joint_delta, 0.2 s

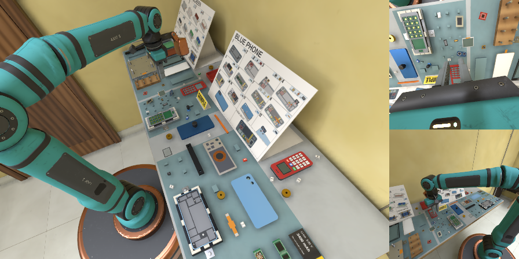R joints -66 -9 110 2 82 35, 254 446 147, -6 -4 -100, -50 87 -1, 22. Camera 496 -282 646, -13 62 -77, 99 2 -15

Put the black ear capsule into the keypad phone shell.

R470493582485394556500
